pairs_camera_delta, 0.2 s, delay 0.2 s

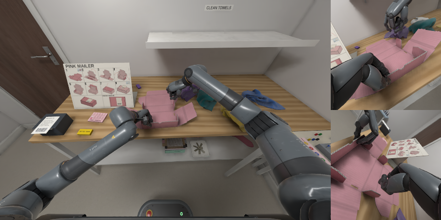R 55 -83 713, -1 52 86, -100 -8 3, 0, tips 40 64 102, 25 42 65, 6 40 65, -15 73 120. L -87 77 633, 34 66 67, -5 73 -69, 0, tips 17 -38 123, 24 -52 124, 6 -51 122, -13 -50 121. Base. Head 0 46. Camera 563, 0 -70 -72

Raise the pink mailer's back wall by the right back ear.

R: position x=+6 y=-3 z=+2 rotation rx=+2.0 ry=-5.0 rz=-8.0 thumb thumb_x=+0 thumb_y=+1 thumb_z=-1 index index_x=+0 index_y=+0 index_z=+0 middle middle_x=+0 middle_y=+0 middle_z=+0 ring ring_x=+0 ring_y=+0 ring_z=+0 | L: position x=+0 y=+3 z=+3 rotation rx=-0.4 ry=-0.1 rz=+0.2 thumb thumb_x=+2 thumb_y=-21 thumb_z=-9 index index_x=-1 index_y=+15 index_z=-7 middle middle_x=+0 middle_y=+5 middle_z=-2 ring ring_x=+0 ring_y=+1 ring_z=-1 | head pan=-0.1 tilt=+0.0
